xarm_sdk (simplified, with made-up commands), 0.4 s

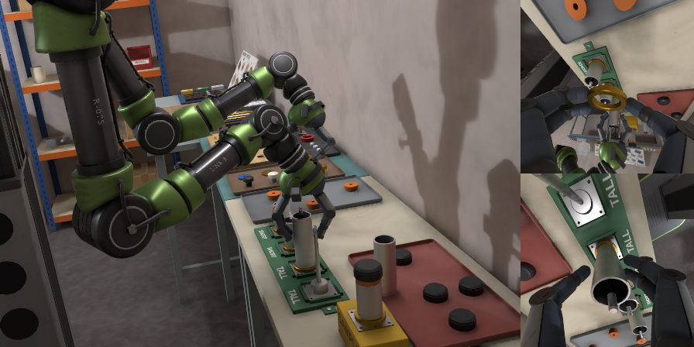R 438 -104 935, -3 4 -100, -90 43 5, 47, tips 0 -33 145, 12 31 146, -12 31 147. L 535 125 1002, -31 -34 -89, 84 -53 -10, 41, tips 0 30 129, 12 -30 130, -12 -27 130. Base. Camera 68 -1099 1439, 27 91 -33, 94 -31 -10
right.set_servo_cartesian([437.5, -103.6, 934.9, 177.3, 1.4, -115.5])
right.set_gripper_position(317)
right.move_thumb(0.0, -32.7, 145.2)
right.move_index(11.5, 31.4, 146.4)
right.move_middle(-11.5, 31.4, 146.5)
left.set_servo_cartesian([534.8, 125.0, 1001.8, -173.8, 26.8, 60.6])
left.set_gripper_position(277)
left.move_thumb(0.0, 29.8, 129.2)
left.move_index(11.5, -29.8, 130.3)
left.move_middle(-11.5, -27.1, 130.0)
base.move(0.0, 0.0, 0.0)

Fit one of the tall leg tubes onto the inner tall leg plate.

right.set_servo_cartesian([440.5, -114.5, 1025.7, 176.9, 1.0, -116.5])
right.set_gripper_position(320)
right.move_thumb(0.0, -32.4, 144.6)
right.move_index(11.5, 31.5, 146.4)
right.move_middle(-11.5, 31.8, 146.5)
left.set_servo_cartesian([497.2, 21.5, 1013.5, -173.6, 27.6, 42.6])
left.set_gripper_position(172)
left.move_thumb(0.0, 19.4, 125.9)
left.move_index(11.5, -18.7, 126.5)
left.move_middle(-11.5, -18.4, 127.0)
base.move(0.0, 0.1, 0.0)
